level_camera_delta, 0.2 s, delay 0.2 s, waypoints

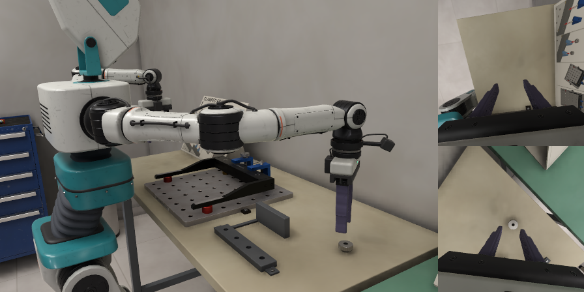R 278 406 814, 0 100 0, -46 0 -89, 50. L -274 341 1531, 0 100 0, 88 0 48, 69. Base. Camera 1337, -1 24 97, 100 5 0

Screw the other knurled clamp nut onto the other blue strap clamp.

R504512491500496500500 L500500500499501501500 B500500500
